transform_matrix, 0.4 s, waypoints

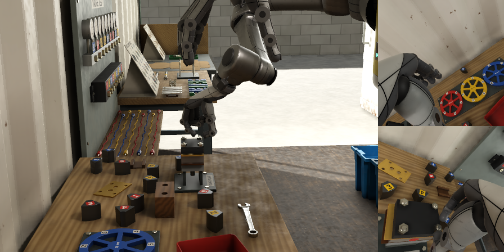R 528 -253 976, 1 -1 -100, 86 -52 1, 9, tips 17 32 123, 19 69 124, 7 47 80, -11 44 72. L 499 342 1265, 0 0 -100, -100 0 0, 104, tips 9 10 133, 25 -112 135, 6 -113 135, -11 -113 131. Base. Camera 571 1071 1349, -1 -97 -25, -100 2 -2
right matrix: 0.517 0.856 0.006 0.528 0.856 -0.517 -0.007 -0.253 -0.003 0.009 -1.000 0.976; gripper: 0.009; thumb: 0.017 0.032 0.123; index: 0.019 0.069 0.124; middle: 0.007 0.047 0.080; ring: -0.011 0.044 0.072
left matrix: 0.002 -1.000 -0.002 0.499 -1.000 -0.002 0.000 0.342 0.000 0.002 -1.000 1.265; gripper: 0.104; thumb: 0.009 0.010 0.133; index: 0.025 -0.112 0.135; middle: 0.006 -0.113 0.135; ring: -0.011 -0.113 0.131
base: 0.000 0.000 0.000

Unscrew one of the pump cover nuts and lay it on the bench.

right matrix: 0.517 0.856 0.006 0.527 0.856 -0.517 -0.007 -0.253 -0.003 0.008 -1.000 0.968; index: 0.018 0.069 0.124; middle: 0.006 0.047 0.080; ring: -0.011 0.043 0.071
left matrix: 0.002 -1.000 -0.002 0.499 -1.000 -0.002 0.001 0.342 -0.001 0.002 -1.000 1.265
